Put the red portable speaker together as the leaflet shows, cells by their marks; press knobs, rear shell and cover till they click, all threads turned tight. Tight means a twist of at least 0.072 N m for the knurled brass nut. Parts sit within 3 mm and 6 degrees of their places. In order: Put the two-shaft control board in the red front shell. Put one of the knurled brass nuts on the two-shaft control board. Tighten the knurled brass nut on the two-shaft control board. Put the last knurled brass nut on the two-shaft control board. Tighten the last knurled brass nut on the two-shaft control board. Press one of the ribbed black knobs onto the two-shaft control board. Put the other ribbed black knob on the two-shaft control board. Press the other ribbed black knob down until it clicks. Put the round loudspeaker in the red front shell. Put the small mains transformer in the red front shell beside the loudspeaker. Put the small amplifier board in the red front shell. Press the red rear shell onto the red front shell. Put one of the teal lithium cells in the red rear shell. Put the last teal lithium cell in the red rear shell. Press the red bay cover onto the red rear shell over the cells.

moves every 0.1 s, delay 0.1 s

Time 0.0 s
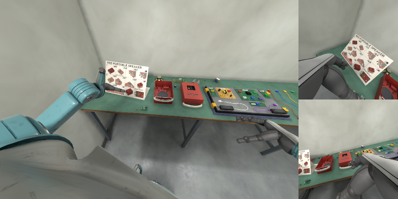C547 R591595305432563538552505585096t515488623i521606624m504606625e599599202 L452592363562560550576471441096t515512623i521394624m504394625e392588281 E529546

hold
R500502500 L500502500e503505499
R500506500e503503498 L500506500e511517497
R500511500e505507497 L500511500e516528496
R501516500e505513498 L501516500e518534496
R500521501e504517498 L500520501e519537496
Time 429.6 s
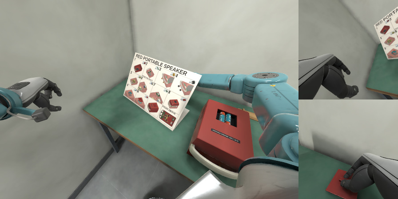C544 R543615416446581524541500591000t516535625i516556626m506544566e593550323 L419560317488591540526542413023t515480624i515427625m506457574e380555231 E471543

Rt500506498i501493498m500500499
Rt500499500i500501500m500500502
Rt500499500m500500502
Rt500498500i500502500
Rt500498500i500502500
Rt500496500i499505500
Rt500491499i499512498m500499503
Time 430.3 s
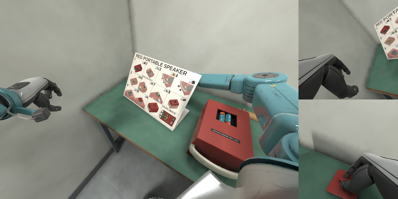C544 R543615416446581524541500591004t516532625i516558627m506544566e593550323 L419560317488591540526542413023t515480624i515427625m506457574e380555231 E471543

Rt499490500i499510499m500498504
Rt499495500m500498504
Rt499500500i500501500m500500502
Ri500498500m500500502
Rt499502500m500500502
Rm500500502
Rt500502500m500501502
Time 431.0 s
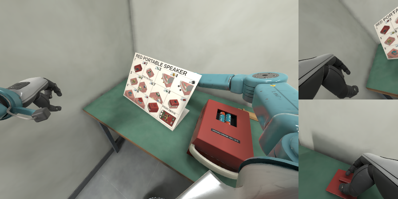C544 R543615416446581524541500591015t515525624i515567625m506542572e593550323 L419560317488591540526542413023t515480624i515427625m506457574e380555231 E471543

hold
Rt499502500
Rm500501501
R500499499m500501501
R500495499m500501501
R501489500
R503486499t500501500
R506486497
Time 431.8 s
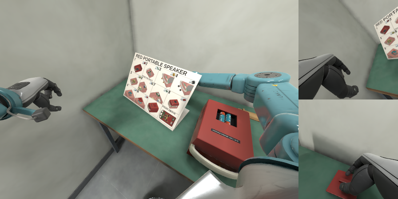C544 R543612416446581524541500591013t515527625i515567625m506543574e595549322 L419560317488591540526542413023t515480624i515427625m506457574e380555231 E471543

R510490496
R513494495
R512498495
R510500496
R506501497499501500500
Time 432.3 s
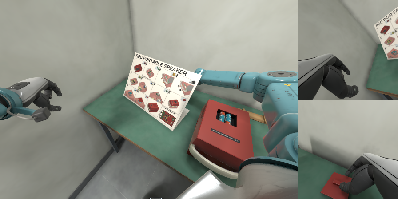C544 R549608413446581524541500591013t515528625i515566625m506543574e599547319 L419560317488591540526542413023t515480624i515427625m506457574e380555231 E471543

hold
R500500500500500500500
hold
hold
R498502501
R495504502500499500500
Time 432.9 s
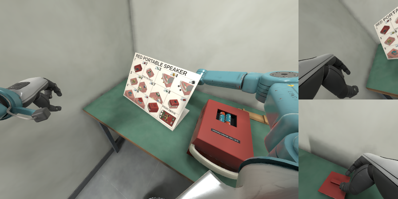C544 R550608413446581524541500591013t515528625i515566625m506543574e600547319 L419560317488591540526542413023t515480624i515427625m506457574e380555231 E471543

R491508504500498500500
R487512505500497500500
R487513505
R488511505
R492508503
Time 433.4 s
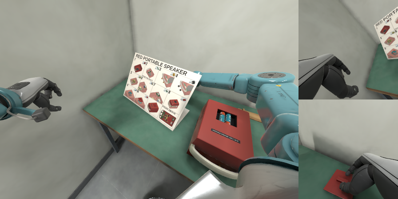C544 R543614415446581522538500592013t515528625i515566625m506543574e594550322 L419560317488591540526542413023t515480624i515427625m506457574e380555231 E471543

R497506502
hold
Rt500499500
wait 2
Rt499505500i500496500
Ri500495500
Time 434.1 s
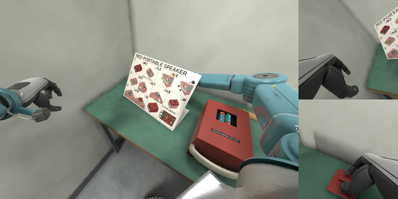C544 R543615416445581522538500592013t516527624i515566625m506543574e593551323 L419560317488591540526542413023t515480624i515427625m506457574e380555232 E471543

Ri500495500
Rt499506500i500495500
Rt499506500i501495500
Ri501494500
Rt499507499i501494500
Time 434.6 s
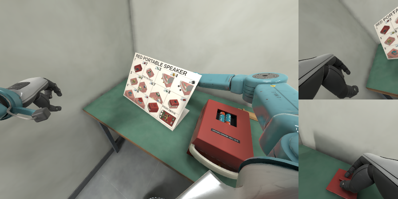C544 R543615416445581522538500592004t516533625i516560626m506543574e593551323 L419560317488591540526542413023t515480624i515427625m506457574e380555232 E471543

Rt499505499i500499499
Rt499507498i501494498
Rt500513495i502488495m500500497
Rt500517494i503483494
Rm500500497
Rm500500497
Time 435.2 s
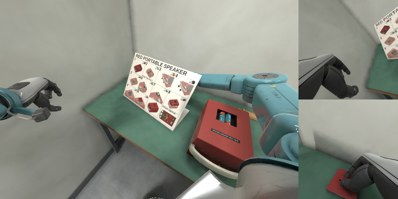C544 R543615416445581523538500592000t517536625i517557626m506544572e593551323 L419560317488591540526542413023t515480624i515427625m506457574e380555232 E471543

Rm500500497
Rm500500497
hold
Rm500500497
R500502500499499500500t499513495i501488495m500500497
R500502500497499501500t499510497i501490497m500500497
R501502501495500501500t499508497i500492497m500500497
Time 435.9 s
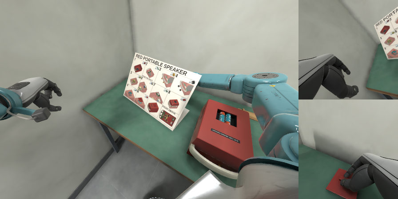C544 R543615416445581521538501593000t517536625i517557626m506544566e593550323 L419560317488591540526542413023t515480624i515427625m506457574e380555232 E471543

R501503500494500502500t500507498i501493498m500501498
R501503501493500502500t500507498i501494498e493495505
R501503500493500502500t500507498i500495498m500500501
R500503500495500502500t500506499i500496499m500500502
R500503499497500501500m500500503
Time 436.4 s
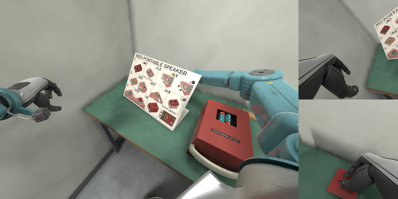C544 R543615416442580513538512592002t516534625i516557625m507544564e590548325 L419560317488591540526542413023t515480624i515427625m506457574e380555232 E471543

Ri500497499
R500504499m500500502
Rm500499502
Rt501506498
Rt502509497i501494498
Rt502515495i502489496
Rt503520493i503484494m500501498
Rm500500497
Rt502519493m500500497
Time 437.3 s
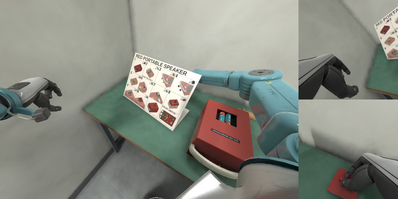C544 R543615416441580513538513592000t517535625i517556625m507544567e590549325 L419560317488591540526542413023t515480624i515427625m506457574e380555232 E471543

Rm500500497
Rm500501498
R500503499500500499500t501514495i501488496m500501498
R500503499503500498500t500511496i500491497
R500504499505500497500t500509497i500493498
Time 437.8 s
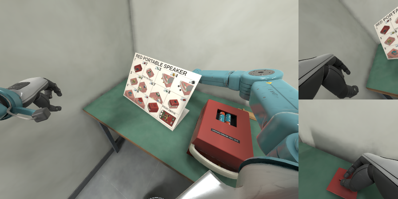C544 R543615416442580513538512592000t517536625i517556625m507545563e590549325 L419560317488591540526542413023t515480624i515427625m506457574e380555232 E471543

R500504498506500497500t500508498i500495499
R500504498505500497500t501507498i500496499m500500501
R500504499503500498500i500496499m500500502
Rt500506499i500497499m500499503
Rt500505499m500499503
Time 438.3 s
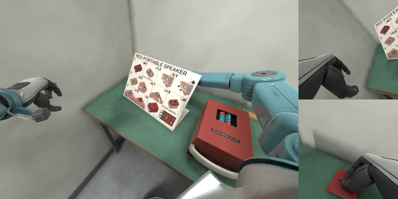C544 R542615416445581521538503592001t517535625i516557626m507545565e592549324 L419560317488591540526542413023t515480624i515427625m506457574e380555232 E471543

Rm500499503
Rt501508497i501495498
Rt501512496i502491497m500501500
Rt501513496i502490497m500501498
Rm500500497
Rt500512496m500500497
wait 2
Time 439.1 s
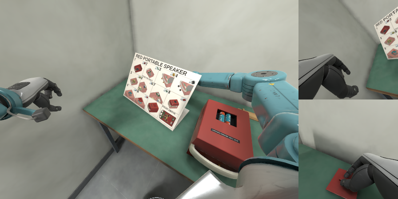C544 R543615416445581520538503592000t517535625i517557626m507544564e592549324 L419560317488591541526542413023t515480624i515427625m506457574e380555232 E471543

R500502500
R500500500
R500497500
R500493500
R500488500t500508498i500492497m500501499
R500485500t501505499i500495498m500501500
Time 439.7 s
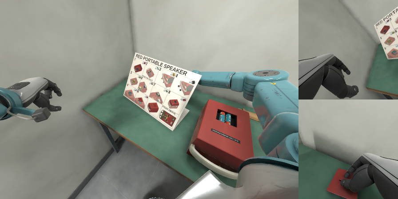C544 R543613416445581520538503592000t516536624i517558626m507544564e592548324 L419560317488591540526542413023t515480624i515427625m506457574e380555231 E471543

R501486500m500500502e504492498
R500489500e503492498
R500494500m500499503
hold
hold
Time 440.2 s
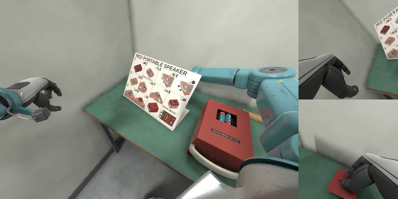C544 R543607416445581520538503592001t517535625i516558625m507544566e594545323 L419559317488591540526542413023t515480624i515427625m506457574e380555231 E471543

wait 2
R500497500
R500492499
R500481495
R500471491
R501461487
